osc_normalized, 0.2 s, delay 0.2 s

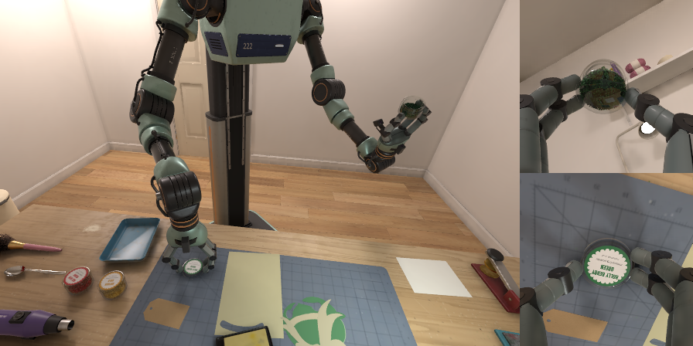R 421 -453 19, 0 1 -100, 47 88 1, 48, tips 0 -33 145, 12 32 146, -12 32 146. L 607 73 379, 31 -46 83, -34 -87 -35, 41, tips 0 27 144, 12 -33 147, -12 -30 146. Camera 828 -587 542, -66 55 -51, 62 78 4

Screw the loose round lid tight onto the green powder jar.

[0.147, 0.133, 0.168, -0.005, -0.113, 0.218, 0.47, 0.000, 0.000, 0.000, 0.000, 0.000, 0.000, 0.000, 0.000, 0.000, -0.001, -0.002, 0.001, 0.000, 0.000, 0.000, 0.58, 0.000, 0.000, 0.000, 0.000, 0.000, 0.000, 0.000, 0.000, 0.000]
